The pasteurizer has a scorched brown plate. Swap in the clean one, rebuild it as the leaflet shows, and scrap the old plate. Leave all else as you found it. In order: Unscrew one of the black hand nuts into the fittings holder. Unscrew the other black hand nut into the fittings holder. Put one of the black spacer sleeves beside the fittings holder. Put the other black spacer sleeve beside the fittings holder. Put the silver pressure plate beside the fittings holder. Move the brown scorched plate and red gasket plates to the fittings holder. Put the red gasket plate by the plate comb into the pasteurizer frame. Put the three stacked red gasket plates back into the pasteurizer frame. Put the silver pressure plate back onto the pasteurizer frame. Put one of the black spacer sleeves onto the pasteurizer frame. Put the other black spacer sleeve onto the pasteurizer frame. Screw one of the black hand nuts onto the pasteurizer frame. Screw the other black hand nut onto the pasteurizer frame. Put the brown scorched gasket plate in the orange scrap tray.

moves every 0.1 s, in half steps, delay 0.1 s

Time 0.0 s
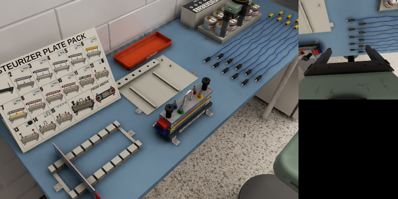C548 R588662496500600500571500570110e653598433

hold
B500505500
B500517500
B500533500
B500546500
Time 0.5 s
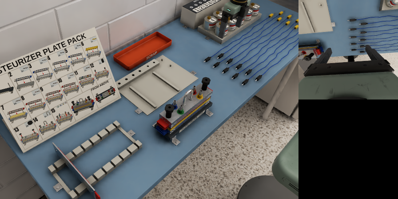C548 R585662493500600500571500570110e650598431

B500552499
B500550499
B500542500
B500530500
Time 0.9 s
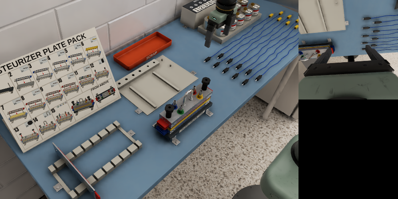C548 R569662477500600500571500570110e635598416

B500514500
hold
hold
hold
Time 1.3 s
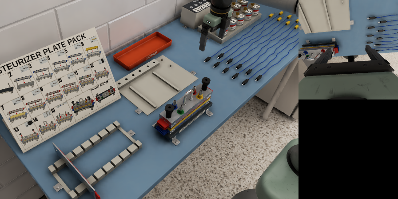C548 R565662474500600500571500570110e629598410

hold
hold
R497500484500500500460
R496500466500500500460
R493500444500498500460
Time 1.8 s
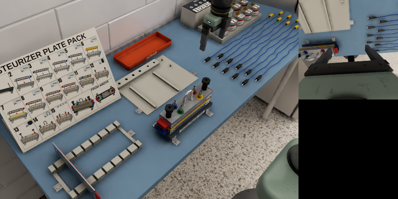C548 R565662472500600500571500570093e630598409

R490500426500498500474
R487498407
R487500399500498500500
R487502405
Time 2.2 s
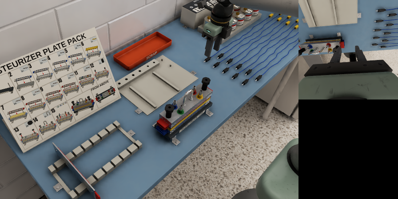C548 R562662456500600500571500571044e634595401

R490504420
R493514452
R497522478
R498516494
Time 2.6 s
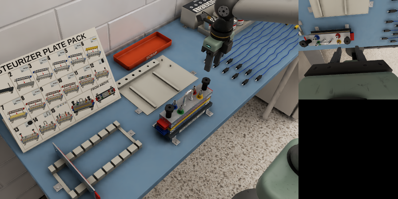C548 R560663439500600501570500571044e638593395

hold
hold
hold
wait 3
R500512502500488500500
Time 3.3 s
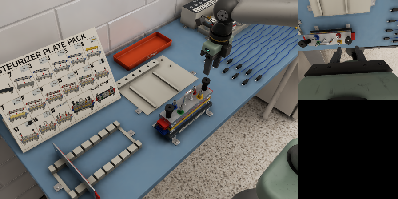C548 R560665438500600500570500571044e638593395

R498524504500474500500
R494538506500460500500
R494548506500454500500
R496552504500466500500
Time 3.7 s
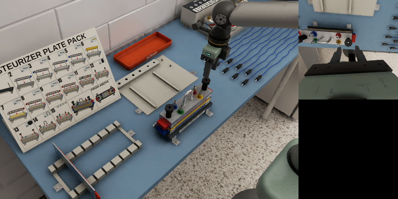C548 R559670439500600500556500583044e637593396

R498548502500482500500
R500536500500492500500
R500524500
R500512500
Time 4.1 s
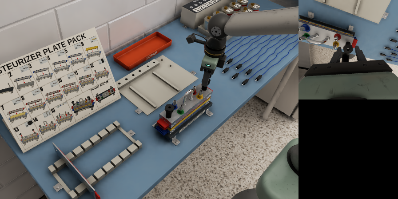C548 R559681440500600500540500592044e634594398

R498504500500502500460
R500500500500500500460
R500498500500500500464
hold
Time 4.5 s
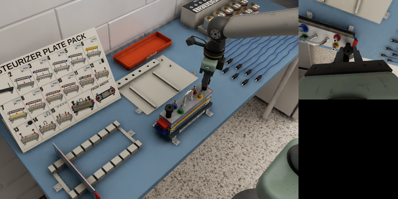C548 R559682440500600500540500592029e633594399

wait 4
R500496502
hold
hold
R500496502500456500500
R500496502500414500500
R500496502500400500500
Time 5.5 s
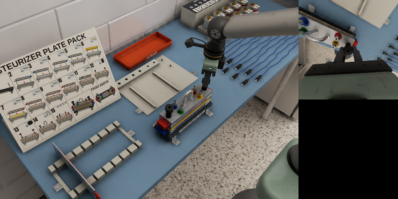C548 R559682440500600500518500598029e634594399

R500496502500398500500
R500496502500398500500
R500496502500398500500
R500496502500398500500
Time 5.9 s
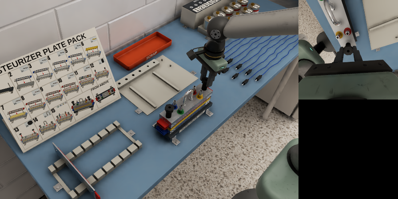C548 R559682440500600500444500583029e634594400

R502496502500398500500
R502496500500398500500
R502496500500406500500
R502496500500442500500
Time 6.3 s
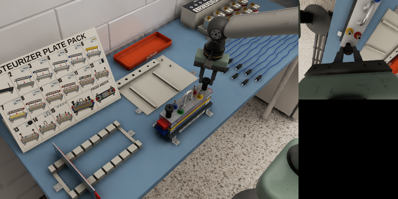C548 R559682440500600500402500520029e635594401

R502496500500480500500
hold
hold
R502496500500502500514
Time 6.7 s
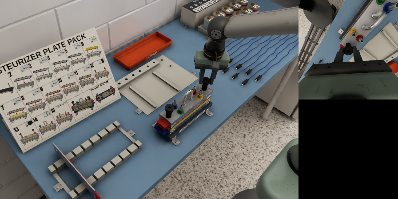C548 R559682440500600501400500503029e635594401

R502496500500510500500
R502496500500550500500
R500500500498594500500
R500502500500612500500
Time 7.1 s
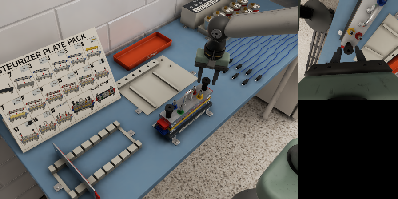C548 R559682440500600500404500529043e635594401

R500502500500616500500
R500500498500616500500
R500500500500616500500
R500500500500616500500
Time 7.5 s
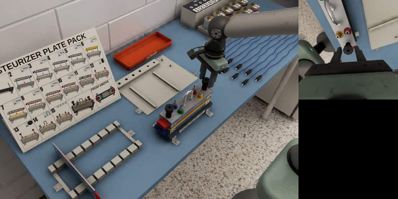C548 R559682440500600500463500593043e634594400

R500500500500616500500
R500500500500614500500
R500500500500616500500
R500500500500616500500
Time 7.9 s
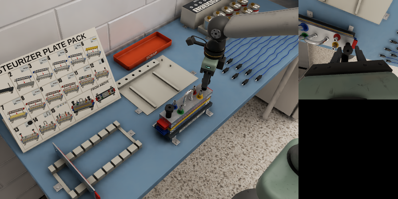C548 R559682440500600500549500587043e634594398

R500498500500616500500
R500498500500616500500
R500500500500614500500
R500500500500616500500
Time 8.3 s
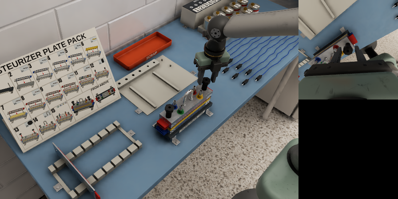C548 R559682440500600500599500516043e633594397

R500500500500616500500
R500500500500616500500
R500500500500616500500
R500500500500616500500
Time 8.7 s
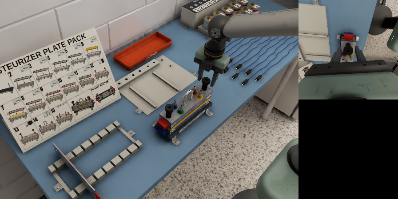C548 R559682440500600500575500433043e632594396

R500500500500612500500
R500500500500592500500
R500500500502568500460
R500500500502536500460
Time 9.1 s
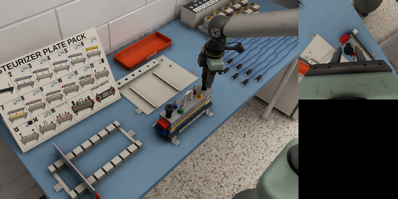C548 R559682440500600500507500400043e632594395

R500500500500504500460
R500500502500456500500
R500500502500410500500
R500500502500390500500
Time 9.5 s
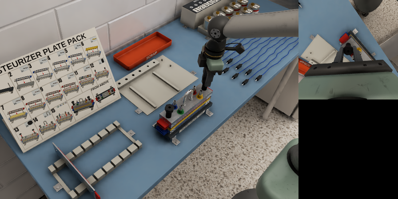C548 R559682440500600500521500402029e632594395

R500500500500388500500
R500500500500390500500
R500500500500390500500
R500500500500388500500
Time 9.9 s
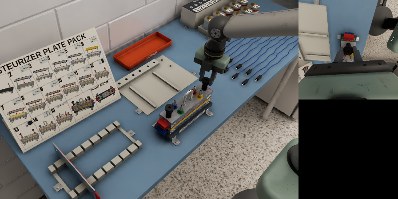C548 R559682440500600500588500452029e632594396

R502500500500388500500
R502500500500388500500
R502500500500388500500
R502500500500390500500
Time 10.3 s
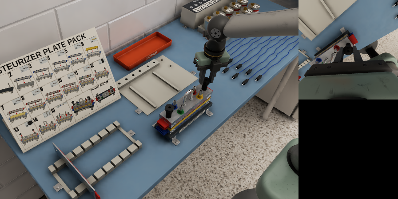C548 R558682440500600500593500536029e633594397

R502500500500390500500
R504500500500390498500
R504500500500388498500
R504500500500388500500
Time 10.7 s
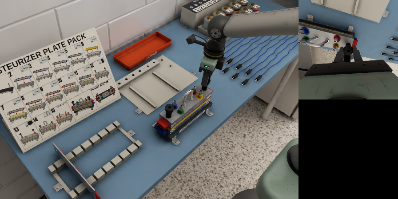C548 R558682440500600500535500594029e634594398

R504500502500390500500
R504500502500388500500
R504500502500388500500
R504500502500390500500
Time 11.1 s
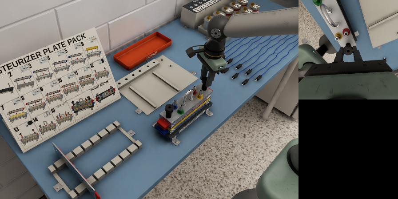C548 R558681440500600500451500587029e634594399

R504500502500390500500
R502500504500388500500
R502500504500396500500
R502500504500436500500
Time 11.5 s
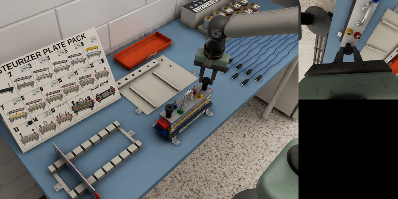C548 R559681440500600500402500521029e635594401

hold
hold
hold
R502500504500502500514
R502500504500510500500
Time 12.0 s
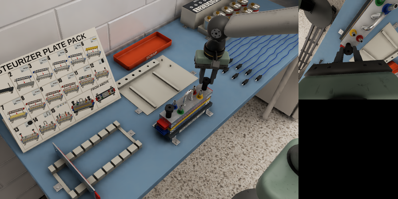C548 R559681440500600500400500503029e635594401

R500500502500550500500
R500500498500592500500
R500500500500612500500
R500500500500616500500
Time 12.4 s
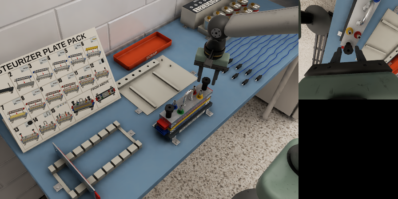C548 R559681440500600500408500539043e635594401

R500500500500616500500
R500500500500616500500
R500500500500616500500
R500500500500616500500
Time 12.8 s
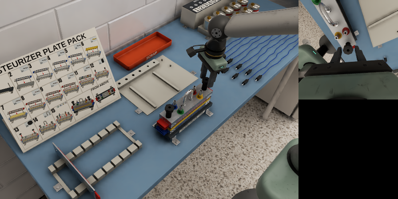C548 R559681440500600500473500596043e634594399

R500500500500616500500
R500500500500616500500
R500500500500616500500
R500500500500616500500
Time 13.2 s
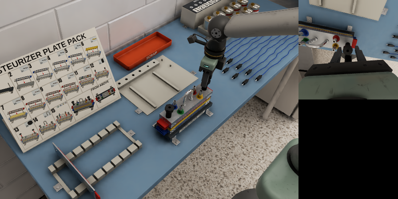C548 R559681440500600500558500581043e634594398

R500500500500616500500
R500500500500616500500
R500500500500616500500
R500500500500616500500
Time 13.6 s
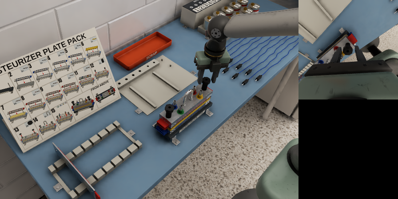C548 R559681440500600500600500505043e633594397

R498500500500614500500
R500500500500614500500
R500500500500616500500
R500500498500612500500
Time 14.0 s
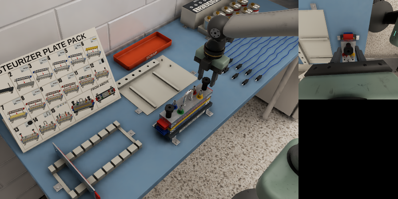C548 R559682440500600500567500426043e632594396

R500500500500592500500
R500500500500568500460
R500500500500538500460
R500500500500504500465
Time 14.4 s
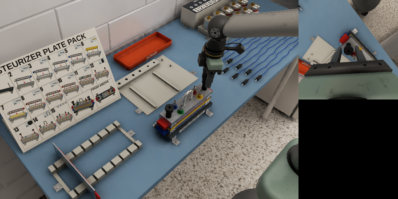C548 R559681440500600500502500400035e632594395

R500500502500454500500
R500500502500410502500
R500500502500392502500
R500500500500388500500
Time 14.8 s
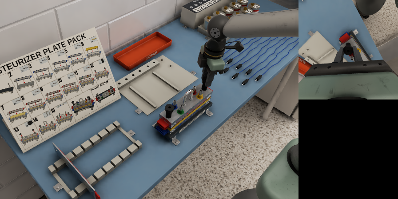C548 R559681440500600500532500405029e632594395

R500500500500388500500
R500500500500390500500
R502500500500390500500
R502500500500388500500
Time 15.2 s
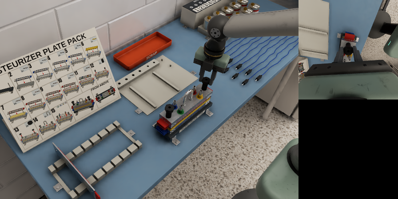C548 R559681440500600500592500462029e632594397

R502500500500388500500
R502500500500390500500
R502500500500388500500
R502500500500388500500
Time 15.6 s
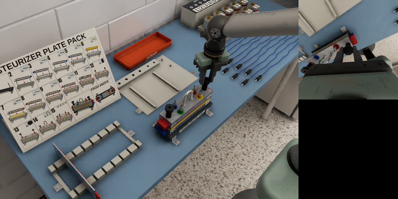C548 R559681440500600500589500545029e633594398

R502500500500390500500
R502500500500390500500
R502500502500388500500
R504500502500388500500
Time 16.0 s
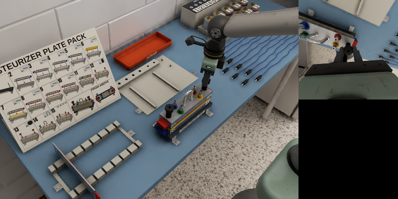C548 R558681440500600500524500597029e634594399

R504500502500388500500
R502500502500390500500
R502500502500390500500
R502500502500388500500
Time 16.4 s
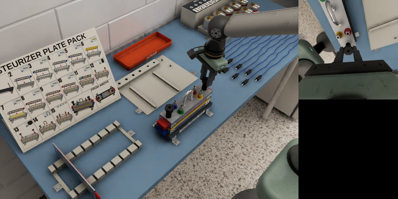C548 R558681440500600500443500582029e635594400

R502500502500388500500
R502500502500396500500
R502500504500436500500
hold
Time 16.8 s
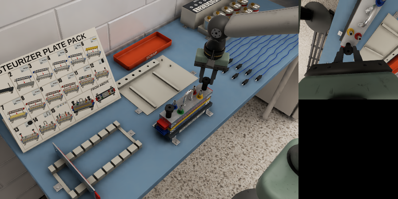C548 R559681440500600500401500512029e635594401

hold
R502500502500500500500
hold
R502500504500502500514
hold
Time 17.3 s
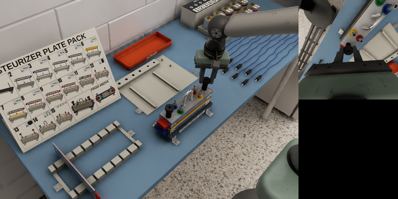C548 R559681440500600500400500503029e635594401

R500500502500510500500
R500500498500550500500
R500500498500592500500
R500500500500612500500
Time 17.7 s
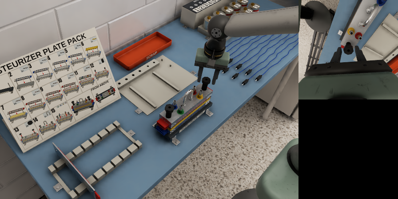C548 R559681440500600500404500530043e635594401

R500500500500616500500
R500500500500616500500
R500500500500616500500
R500500500500616500500
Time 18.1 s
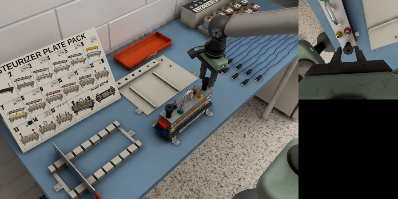C548 R559681440500600500463500593043e635594399

R500498500500616500500
R500500500500614500500
R500500500500614498500
R500500500500616500500
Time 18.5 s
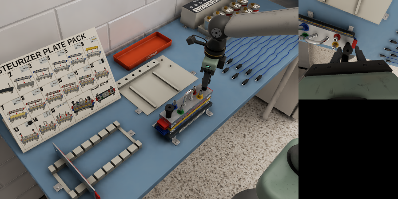C548 R559681440500600500549500587043e634594398

R498500500500616500500
R500500500500616500500
R500500500500616500500
R500500500500614500500
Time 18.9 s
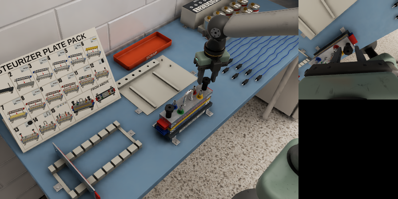C548 R559681440500600500599500516043e633594397

R500500500500616500500
R500500500500616500500
R500500500500616500500
R500500500500616500500
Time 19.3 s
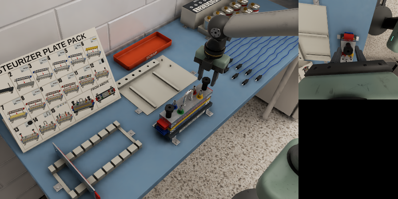C548 R559681440500600500575500434043e633594396

R500500500500612500500
R500500500500594500500
R500500500500568500460
R500500500500536500460
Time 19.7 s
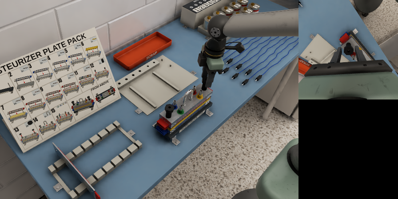C548 R559681440500600500507500400043e632594395

R500500500500504500460
R500500502502454500500
R500500502502410500500
R500500502500392500500
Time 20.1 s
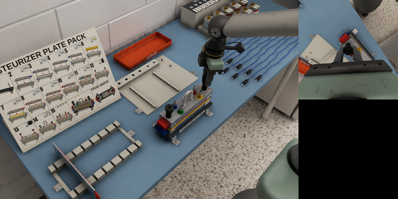C548 R559681440500600500522500402029e632594395

R500500500500388500500
R500500500500390502500
R500500500500390502500
R500500500500388500500
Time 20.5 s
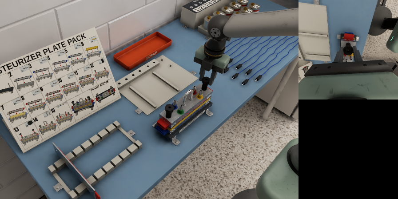C548 R559681440500600500588500452029e632594396

R500500500500388500500
R502500500500390500500
R502500500500390500500
R502500500498388500500
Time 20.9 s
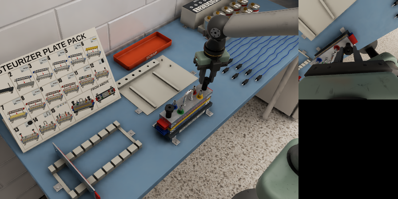C548 R559681440500600500594500535029e633594397

R502500500498388500500
R504500500498388500500
R504500500500390500500
R504500500500390500500
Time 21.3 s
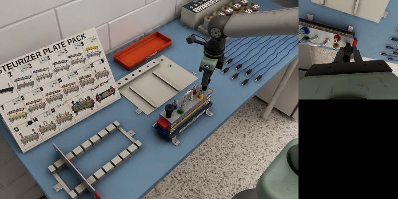C548 R558681440500600500534500594029e634594398

R504500502500388498500
R504500502500388498500
R504500502500390498500
R504500502500388498500
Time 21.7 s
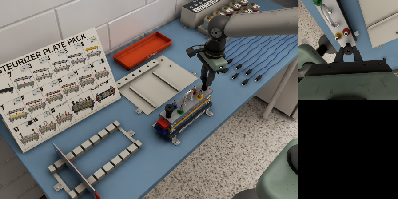C548 R558681440499600500452500588029e635594399

R504500502500388498500
R504500504500390498500
R502500504500398498500
R502500504500436498500
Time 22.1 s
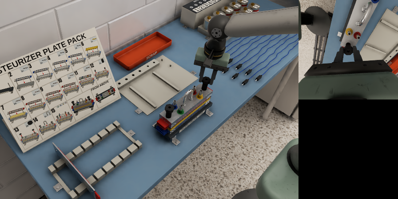C548 R559681440500600500402500521029e635594400

hold
hold
hold
R502500504502500500514
R502500504502510498500
